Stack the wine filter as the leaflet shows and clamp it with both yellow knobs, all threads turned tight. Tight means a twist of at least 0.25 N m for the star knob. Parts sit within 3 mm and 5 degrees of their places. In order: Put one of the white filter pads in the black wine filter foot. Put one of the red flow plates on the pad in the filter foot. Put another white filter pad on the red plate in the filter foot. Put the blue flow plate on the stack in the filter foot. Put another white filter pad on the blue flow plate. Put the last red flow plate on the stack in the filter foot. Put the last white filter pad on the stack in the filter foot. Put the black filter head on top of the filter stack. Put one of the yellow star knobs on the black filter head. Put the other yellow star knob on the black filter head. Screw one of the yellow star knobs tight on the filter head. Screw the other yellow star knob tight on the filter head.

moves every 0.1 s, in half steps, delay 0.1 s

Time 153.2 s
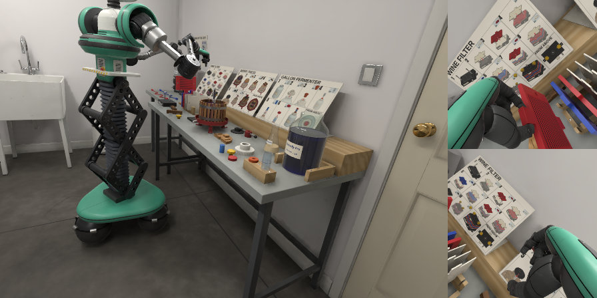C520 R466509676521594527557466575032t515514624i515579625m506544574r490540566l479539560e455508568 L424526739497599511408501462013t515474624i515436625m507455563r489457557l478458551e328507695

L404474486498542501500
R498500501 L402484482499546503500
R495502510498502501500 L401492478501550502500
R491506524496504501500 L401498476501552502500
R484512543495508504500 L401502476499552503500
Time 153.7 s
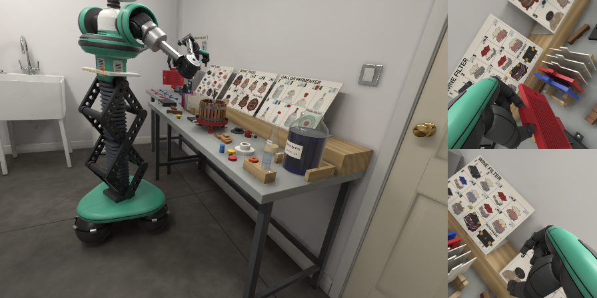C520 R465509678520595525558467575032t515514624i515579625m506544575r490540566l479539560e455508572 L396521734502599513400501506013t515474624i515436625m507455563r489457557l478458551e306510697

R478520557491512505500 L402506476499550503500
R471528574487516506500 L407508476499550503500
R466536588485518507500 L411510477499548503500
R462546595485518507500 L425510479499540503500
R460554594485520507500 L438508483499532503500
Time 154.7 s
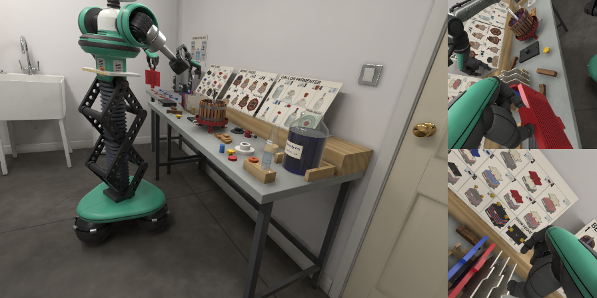C520 R450536717511599495582493557032t515514624i515579625m506544575r490540566l479539560e430505623 L365524726507599510418500557013t515474624i515436625m507455563r489457557l478458551e284509693

R483564534491514505500e462460547
R492546521495510504500e477466532
R495532512497506503500e484474522 L502498499500502500500
R499516504 L502498499
hold
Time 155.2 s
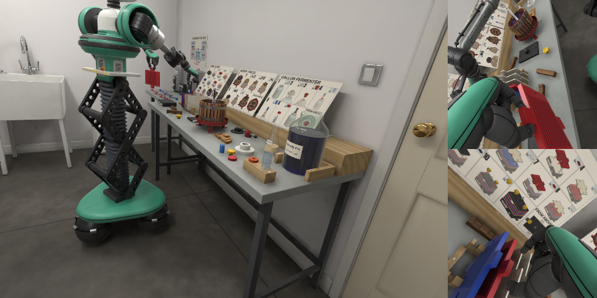C520 R447549723507599487587500548032t515514624i515579625m506544575r490540566l479539560e423497632 L365524726507599510418500558013t515474624i515436625m507455563r489457557l478458551e284509693

hold
hold
R502506499t500503500i500498500
R503514497t500505500i500497500m500500499
R503524497t500511499i500491499m500500497r500500498l500500498e506498498
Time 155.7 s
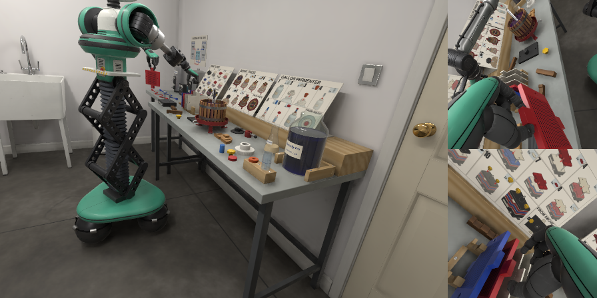C520 R447551723507599487587500549030t515516624i515578625m506544574r490540566l479539560e423498632 L365524726507599510418500558013t515474624i515436625m507455563r489457557l478458551e284509693

R505530496t500502500i500499500m500499500r499500500l501500500e508494500
R504530499502502499500t500498500m500500501e503494501
R501530497r500500501l500500501e497498505
R500524500500500500500e495496504
R498516501e497496503
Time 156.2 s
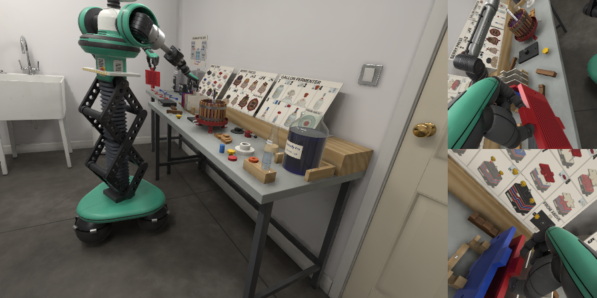C520 R448559723507599488588500548027t515518624i515576625m506544574r490540566l479539560e423496632 L366524726507599510418500558013t515474624i515436625m507455563r489457557l478458551e284509693

R500508500e499498503
hold
hold
Rt500503500i499498500
Rt500506500i500496500
Re503494501
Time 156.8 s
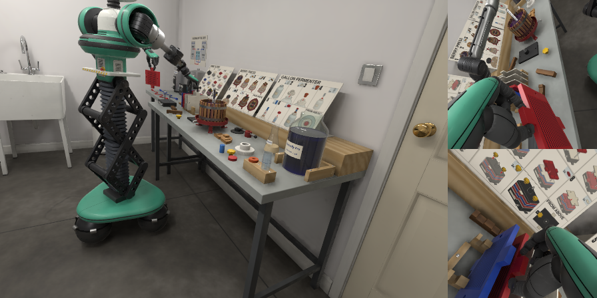C520 R448560723507599488588500548027t515518624i515575625m506544574r490540566l478539560e423496633 L365524726507599510418500558013t515474624i515436625m507455563r489457557l478458551e284509693

Ri500496500
R502502499t501505500i500496500
Rt500504500e503492501
Rt501504500i500496500
Rt501505500i500496500
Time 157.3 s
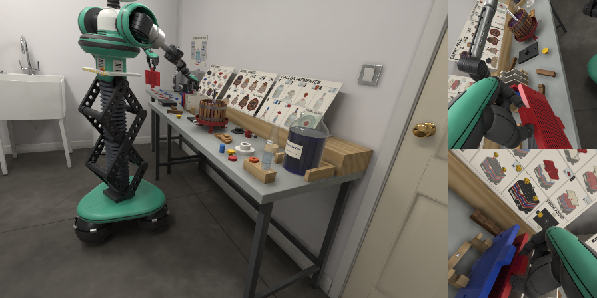C520 R448560723507599488588500548019t514523624i515570625m506544574r490540566l478539560e424494633 L365524726507599510418500558013t515474624i515436625m507455563r489457557l478458551e284509693

Rt501505500i500496500
Rt501506500i500501500
Rt501506500
Rt501502500i500498500
Rt502515496i502484496m500500498r500500498l501500499
Rt503528490i504471490m500500497r500500497l501500497
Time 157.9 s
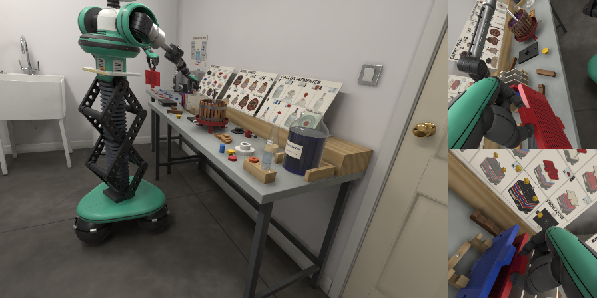C520 R448560723507599488588500548014t515527625i516568626m506544574r490540566l479539560e424494633 L365524726507599510418500558013t515474624i515436625m507455563r489457557l478458551e284509693

Rt505537483i506463483m500500497r500500497
Rm500500497r500500497l501500497
Rt504537483i506464483m500500497r500500497
Rm500500497r500500497l500500498
Rm500500497r500500497l500500498
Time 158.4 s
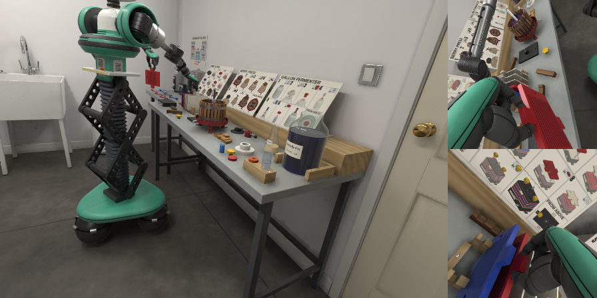C520 R448560723507599488588500548011t514529624i515567625m506544568r490540561l479539555e424494633 L365524726507599510418500558013t515474624i515436625m507455563r489457557l478458551e284509693

hold
R500496500m500500497r500501497l500501498e508492500
R500490500e511486501
R502482499t505536484m500500497l500501498
R499474498
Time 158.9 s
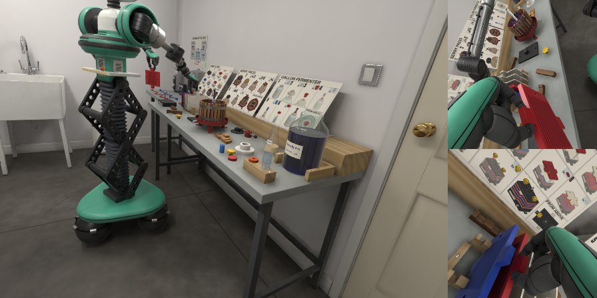C520 R448558723507599488588500548011t514529624i515567625m506544564r490541557l479540552e426492633 L366524726507599510418500558013t515474624i515436625m507455563r489457557l478458551e284509693

R499472498t504533486i506466485m500501498r499501499l500501499e514484498
R498470501t503527489i504471489l500501499e515480500
R500466500t504531487i506468487r500501499e513482500
R499462498t505535485i507465485r500502499
R499452498t505536483i507464483
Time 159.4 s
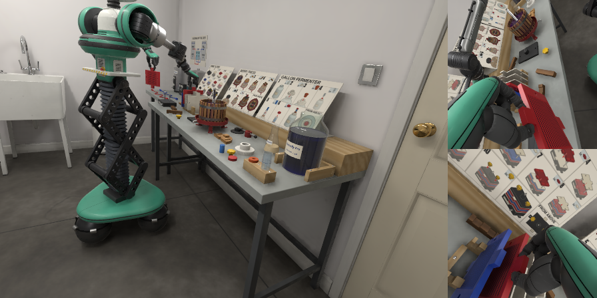C520 R448550723507599488588500548012t515529624i515567625m506545563r490542556l478541551e429488632 L366524726507599510418500558013t515474624i515436625m507455563r489457557l478458551e284509693

R501448497
R502452499t504536484
R500466500
R498482501
hold
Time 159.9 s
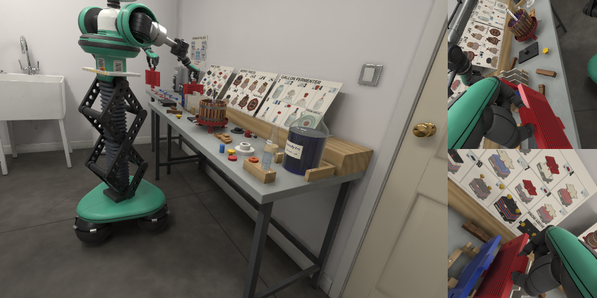C520 R448540723507599488588500548012t515529624i515567625m506545563r490543556l478541551e432485632 L366524726507599510418500558013t515474624i515436625m507455563r489457557l478458551e284509693

R499498498
hold
hold
R500488500
R500478500
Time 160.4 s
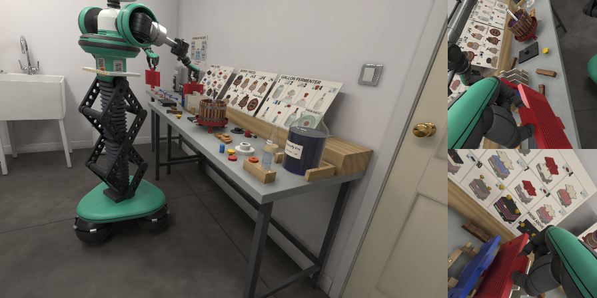C520 R448539723507599488588500548012t515529624i515567625m506545563r490543556l478541551e432484632 L366524726507599510418500558013t515474624i515436625m507455563r489457557l478458551e284509693

R499462498
R499450498
R500436492500498500500
R498428486500496500500e526468490
R495430476499490498500
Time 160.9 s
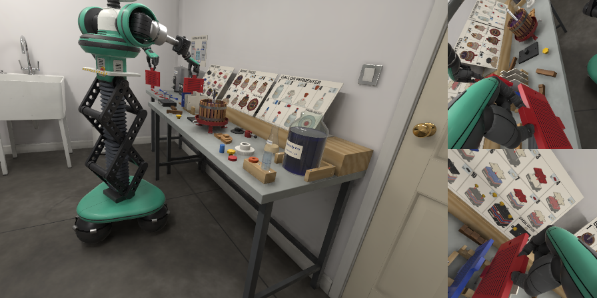C520 R447525721507599488587500549012t515529624i515567625m506545563r490543556l478541551e437479630 L366524726507599510418500558013t515474624i515436625m507455563r489457557l478458551e284509693

R492440467500482500500
R493456456500474500500
R492470448498466501500
R489484445498456501500
R487494443498448501500
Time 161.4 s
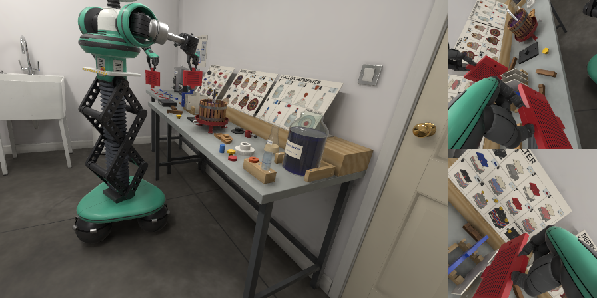C520 R445515710510599491571499571012t515529624i515567625m506545563r490543556l478541551e451478617 L366524726507599510418500558013t515474624i515436625m507455563r489457557l478458551e284509693

R489502443498446501500e554504423
R489504443499446503500
R489506443501446502500
R489506443500444500500
R489506445498444501500 L504498492
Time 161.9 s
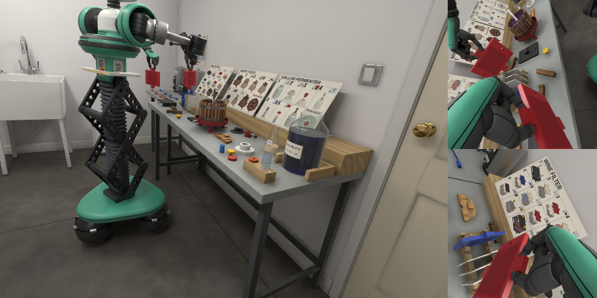C520 R442516695514599497528499596012t515529624i515567625m506545563r490543556l478541551e463480596 L366524726507599510418500558013t515474624i515436625m507455563r489457557l478458551e284509693

R487508445499444503500 L510498484
R489510445499444503500 L517496474
R489510445500446500500 L523494466
R489510445501446502500 L527494458
R489510445499444503500e506492439 L528496456
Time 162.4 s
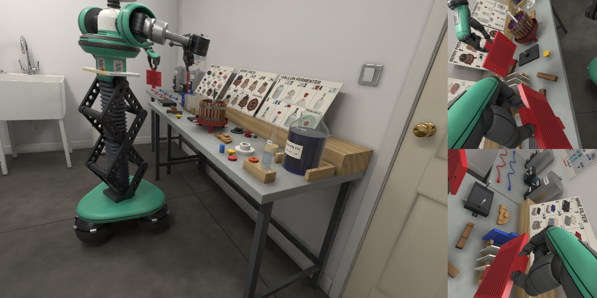C520 R438519679513599504473499596012t515529624i515567625m506545563r490543556l478541551e467480578 L371524718507599510418499558013t515474624i515436625m507455563r489457557l478458551e285510693

R491510444498444501500e504490446 L528496456
R490510447500446500500 L531494457
R490512449499446503500 L531494457
R491510450499450503500 L529494458
R493510458499456503500 L529496458
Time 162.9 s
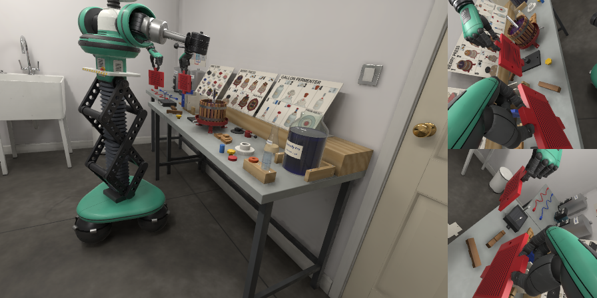C520 R435521666510599510431500572012t515529624i515567625m506545563r490543556l478541551e467479565 L379523706507599510418499558013t515474624i515436625m507455563r489457557l478458551e290513692

R494508466501464502500 L526494461
R497504476500476500500 L518494469
R497502484498484501500 L513498481
R498500492 L506498492
L501498497
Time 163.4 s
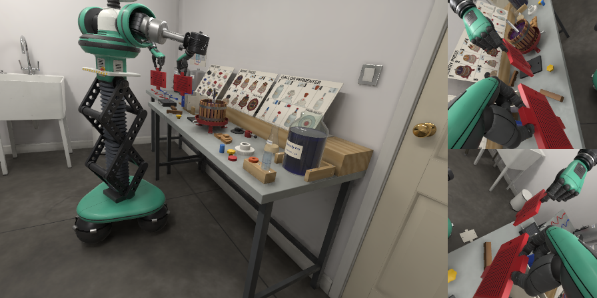C520 R434522661507599511420499560012t515529624i515567625m506545563r490543556l478541551e467479563 L383522700507599510418499558013t515474624i515436625m507455563r489457557l478458551e293514692

R500498500500500500500
hold
hold
B498503498
B494508493
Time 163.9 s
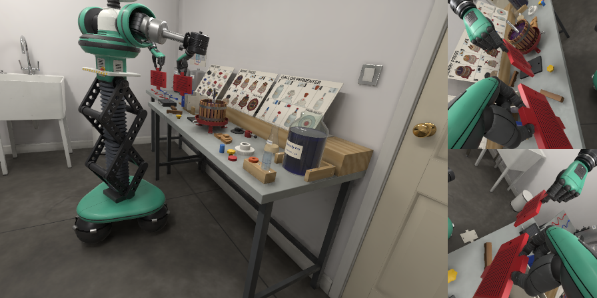C520 R434522661507599511420499560012t515529624i515567625m506545563r490543556l478541551e466479562 L383522700507599510419500558013t515474624i515436625m507455563r489457557l478458551e293514692

R496498499 B489514488
L491498499500500500500 B485520483
B482526479
B479531475
B476534471
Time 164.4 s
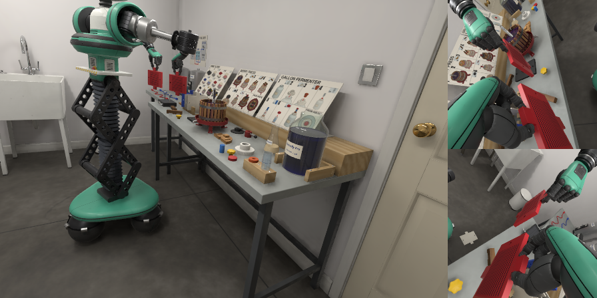C520 R423522655508599511424499565012t515529624i515567625m506545563r490543556l478541551e449479555 L375522698507599510423499563013t515474624i515436625m507455563r489457557l478458551e285514696

B474537468
B472540467
B471542465
B471542465
B472541466
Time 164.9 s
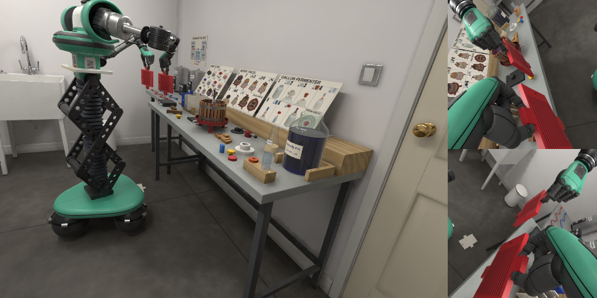C520 R403522647510599510433499574012t515529624i515567625m506545563r490543556l478541551e416479545 L361522695508599509431499573013t515474624i515436625m507455563r489457557l478458551e271514705

B473540467
B474537468
B476534471
B479530475
B482525479
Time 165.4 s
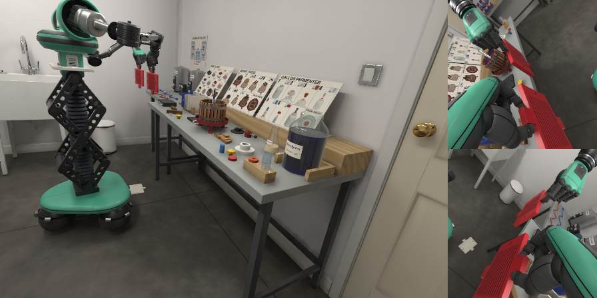C520 R385522642511599509442499581012t515529624i515567625m506545563r490543556l478541551e386479539 L348522695509599508440499580013t515474624i515436625m507455563r489457557l478458551e260514715

B486519484
B490514488
Rt504535484i507463482 B494508493
B498504497
B501508498
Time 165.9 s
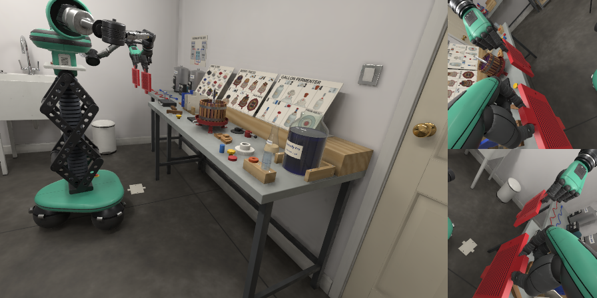C520 R378522641511599508445499583012t515529624i515567625m506545563r490543556l478541551e375479538 L344522695510599507443499582013t515474624i515436625m507455563r489457557l478458551e256514718

B502517497
B503527495
B503536492
B504544490
B505549489
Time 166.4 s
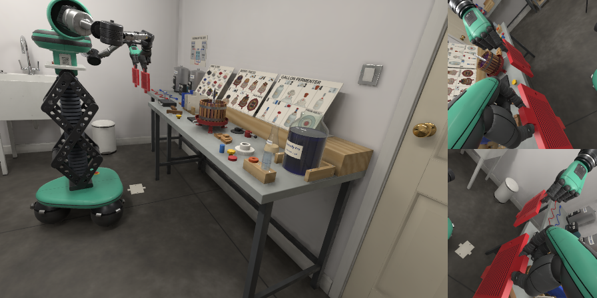C520 R372522653511599508447499585012t514529624i515567625m506545563r490543556l478541551e366479549 L338522708510599507445499584013t515474624i515436625m507455563r489457557l478458551e251514733

B506554488
B506558487
B506560486
B506559486
B506558487
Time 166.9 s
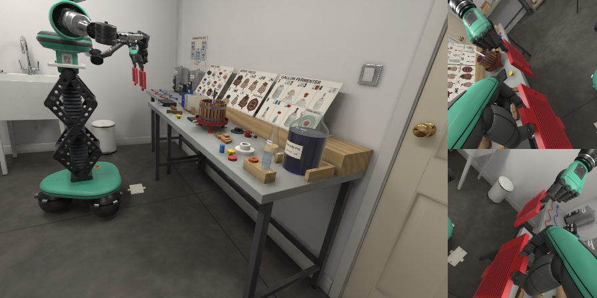C520 R360522676511599507451499587012t514529624i515567625m506545563r490543556l478541551e349479573 L329522732510599507449499586013t515474624i515436625m507455563r489457557l478458551e243514762

B505555488
B505549489
B504542490
Rt503535485 B503535492
B502526494
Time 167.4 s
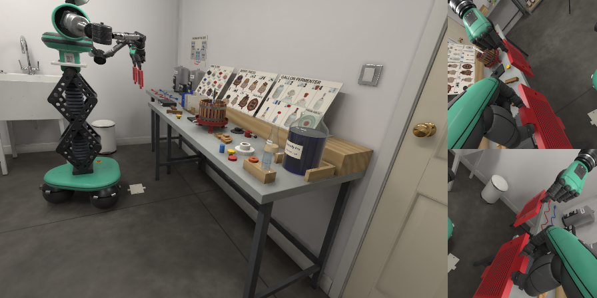C520 R350522695512599507454500589012t514529624i515567625m506545563r490543556l478541551e336479592 L322522753510599506453500588013t515474624i515436625m507455563r489457557l478458551e238514785

B502517496
hold
hold
hold
hold
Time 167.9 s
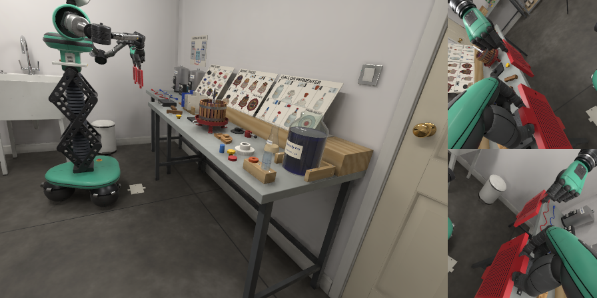C520 R349522698512599507455499589012t513529624i515567625m506545563r490543556l478541551e334479596 L321522756510599506453499588013t515474624i515436625m507455563r489457557l478458551e237514789

hold
hold
L499498503
hold
hold
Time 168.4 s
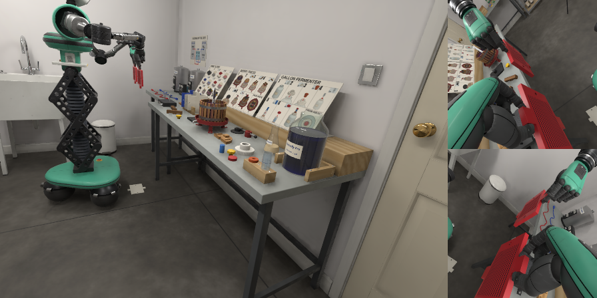C520 R349522698512599507455499589012t513529624i515567625m506545563r490543556l478541551e334479596 L321522756510599506453499588013t515474624i515436625m507455563r489457557l478458551e237514789

hold
hold
Re497520503
Re495534506
Re494540506
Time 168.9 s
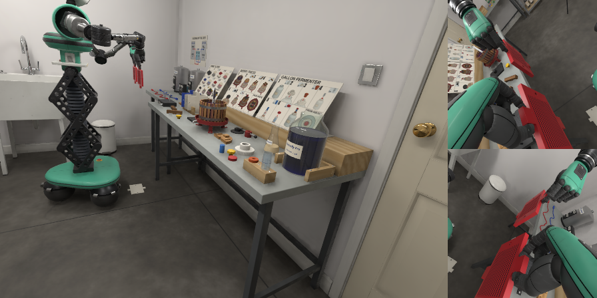C520 R349522698512599507455499589012t513529624i515567625m506545563r490543556l478541551e333483596 L321522756510599506453499588013t515474624i515436625m507455563r489457557l478458551e237514789

Re491548511
Re490552514
R500498500500502500500e488552516
Re487554519
Re484556524
